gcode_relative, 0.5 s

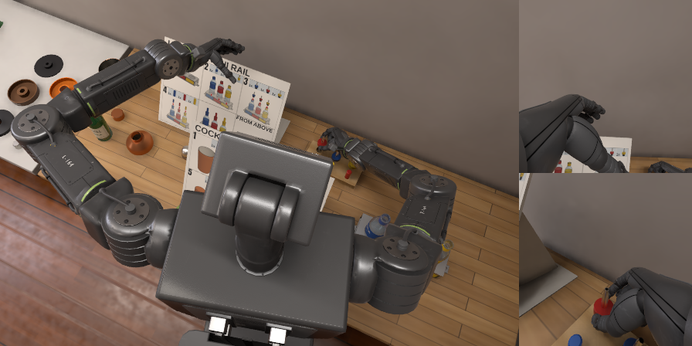R 581 -111 73, 0 57 -82, 100 -1 -1, 12, tips 14 25 104, 12 64 105, 5 37 56, -8 35 50, -18 34 45. L 578 151 410, 1 -77 -64, -100 0 0, 81, tips 13 10 103, 18 -89 104, 3 -90 105, -11 -90 102, -23 -88 86. Base. Camera -91 -25 1243, 41 7 -91, 17 -99 0

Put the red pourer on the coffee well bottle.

T1 G91 G1 X-0.2 Y-34.5 Z50.9 A0.2 B0.0 C-0.2 S0.0
T1 M100 (thumb) 0.3 5.0 -0.7
T1 M100 (index) 0.5 -4.4 -0.2
T1 M100 (middle) 0.0 0.8 -3.5
T1 M100 (ring) -0.1 1.8 -3.4
T1 M100 (little) -0.3 1.7 -2.2
T2 G91 G1 X-0.3 Y-0.4 Z0.2
